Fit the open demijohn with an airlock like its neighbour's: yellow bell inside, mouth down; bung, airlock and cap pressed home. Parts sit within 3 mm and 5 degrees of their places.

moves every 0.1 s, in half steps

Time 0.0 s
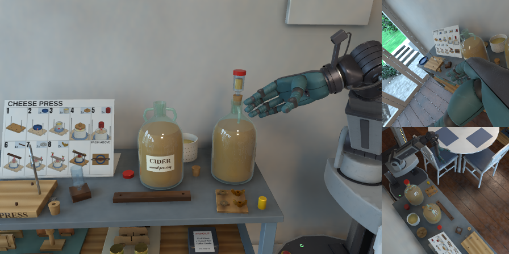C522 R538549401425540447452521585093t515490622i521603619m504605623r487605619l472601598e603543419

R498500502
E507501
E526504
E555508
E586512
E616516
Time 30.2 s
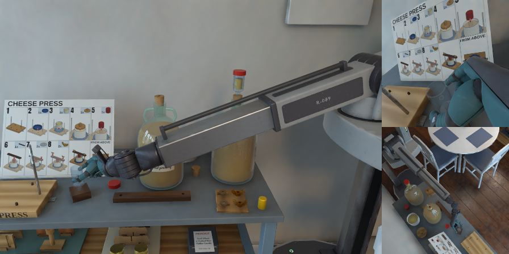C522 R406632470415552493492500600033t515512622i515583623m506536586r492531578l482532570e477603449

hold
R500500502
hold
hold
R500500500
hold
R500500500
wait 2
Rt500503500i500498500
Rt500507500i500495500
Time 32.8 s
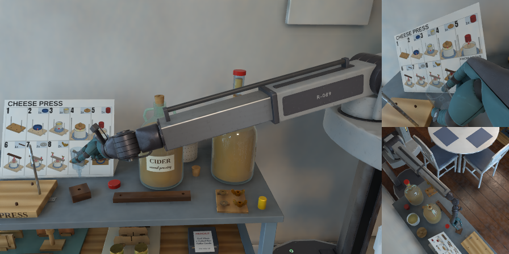C522 R410612469414552499499500600016t515518622i515565623m507532576r492529569l484531559e480585446

R574404498500516500500m500499496r500499496l500500498
R582410497500514500500
R587414498500514500500m500500497r500500497
R591416499500514500500
R591418499500514500500
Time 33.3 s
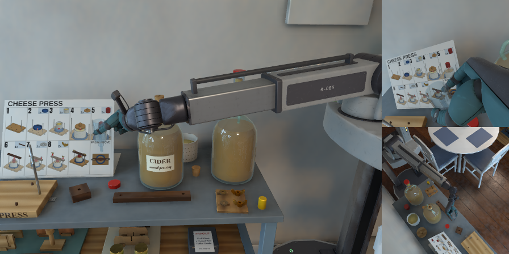C522 R430590469415552509511500599015t515518622i515565623m507532572r492528565l483530557e497564441

R593418501500514502500
R593422501500514500500
R594424505500514500500
R596426507500514500500
R598430511502514500500
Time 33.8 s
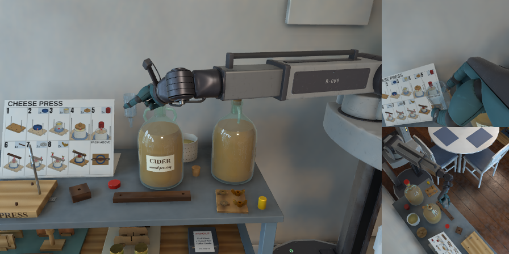C522 R457568470417552520524501597016t515518622i515565623m507532571r492528565l483531557e518546439

R601434518502514500500
R601442528500514500500
R601452541500516500500
R596464549500516500500
R588474552500514500500
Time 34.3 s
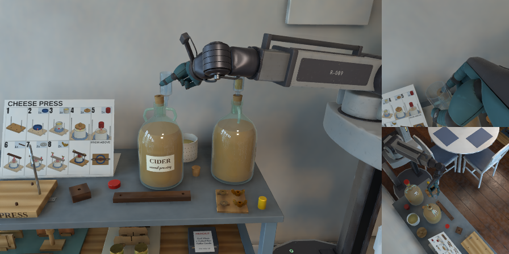C522 R484553478420552530536501593016t515518622i515565623m507532571r492528565l483531557e540534443

R571484547502512500500
R552490537502510500500
R530496526
hold
R501500504
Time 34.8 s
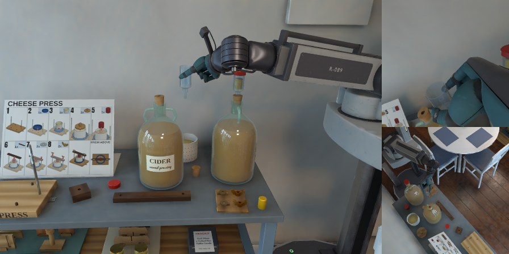C522 R497551486422552535541500591016t515518622i515565623m507532571r492528565l483531557e550533449

hold
hold
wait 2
R497502505
hold
hold
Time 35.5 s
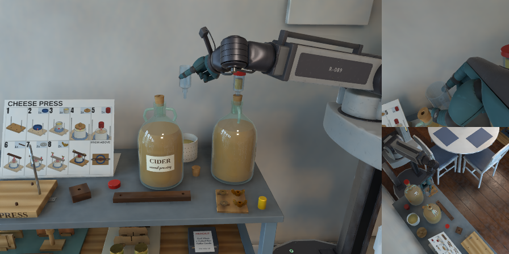C522 R497551486422552536542500591016t515518622i515565623m507532571r492528565l483531557e549533449

hold
R477496511
R455492524500498500500
R440492533500494500500
R438492535500494500500
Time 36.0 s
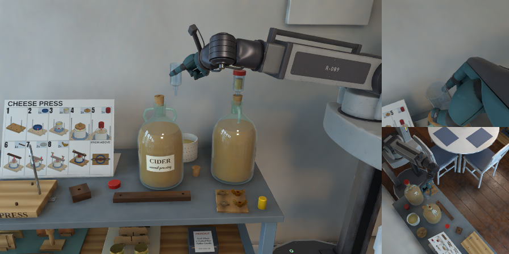C522 R488550491422552534540500592016t515518622i515565623m507532571r492528565l483531557e543532452

R436496533498492500500
R438500533498492500500
R449508527500490500500
R465514521500490500500
R482516513
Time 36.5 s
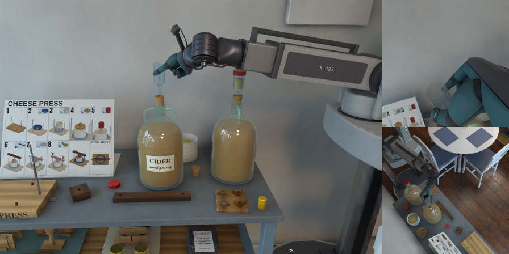C522 R475551497420552528533500594016t515518622i515565623m507532571r492528565l483531557e533532459

R493514505
R498512500
R500510500
hold
R498504502
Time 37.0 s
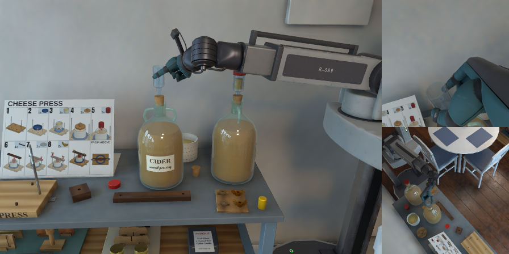C522 R475553497419552528533501594016t515518622i515565623m507532571r492528565l483531557e532534460

hold
hold
R498508500t503526493i502483496m500501500r499501498
R500516500t505539485i505470489m500501501r499501499l500500502
R500520500t506547478i508460482
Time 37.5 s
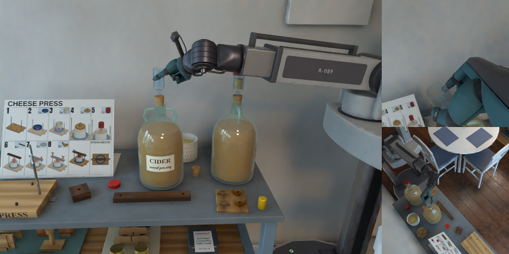C522 R475556497419552528533501595014t515520622i516566623m507533571r492529565l483531557e532536460

R498520502i508459481m500500499r500501498l500500501
R498520500t506545478i508456479
R498520500500498498500t506544479
R496522501500492498500t504543479r500500498
R494522503498486498500
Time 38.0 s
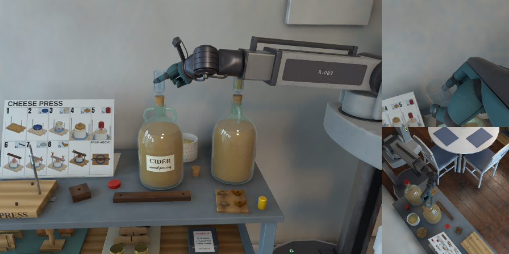C522 R475559497418552525529500596013t520522621i516567623m507533570r492529564l483531557e533539460

R494522503498482498500t501542481i509453477l501500500
R494522503498480498500
R494522501498480498500
R494520501498482498500
R494522503498482498500
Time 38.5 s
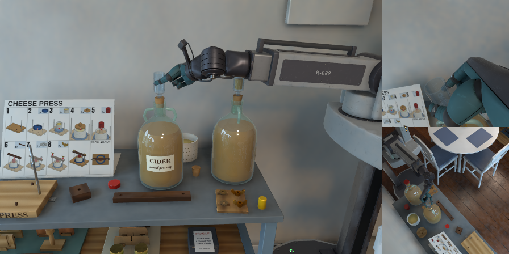C522 R475561497416552513515500599013t522522622i516566623m507533570r492529564l483530557e539541465

R494522503498480498500
R494524503498480498500
R494524503498482498500
R494522503498488498500
R496518501t495541481
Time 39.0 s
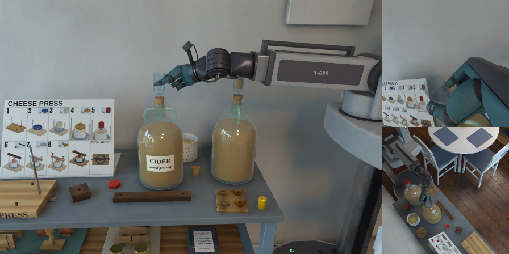C522 R475562497414552500500500600012t527522621i516566623m507533570r492529564l483530557e543542470

hold
hold
R496510501
R496504503
R496500503
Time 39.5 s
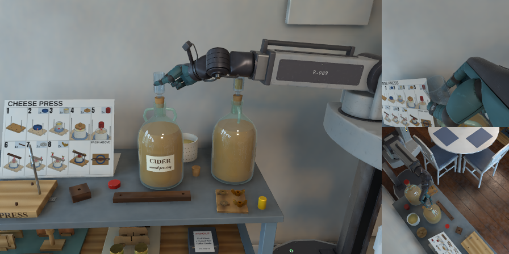C522 R474562497415552500500500600012t526522621i515566623m507533570r492529564l483530557e544542471

R498496502
R498496502
R499496504
Rt498535485i508460483m500500499l501501500
Rt497527491i506468489r500499498l501501499
Rt497530489i506465487
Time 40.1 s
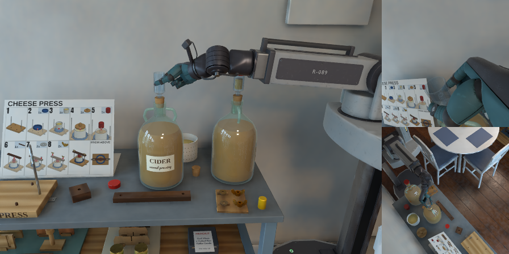C522 R474561498415553500500500600013t523521622i515566623m507533570r492529563l483531556e544540471

Rt498535486i507461484r499500499l500500501
Rt499529489i506469489l500500501
Rt499510498i501489498r500501500
R500500500t500499500i500501500r501500500l501500500
R500502500
R500502502i500501500
R510494501500504500500t499500500i500501500
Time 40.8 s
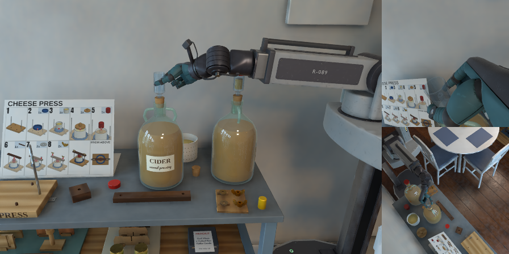C522 R475561498415552499500500600016t524519622i515568623m507533570r493529564l483531556e544540471

R524484499500512500500t500498500i500503500
R536476497500526498500t497496500i500508500m500500504r499500503l500499504
R545482490499540496500t494494500i500511500m500501507l499500509
R556516468499546496500t494493500i500511500m499502512r499501509l500500506
R565554445499544496500t495497500m499502507r499501506l500501509
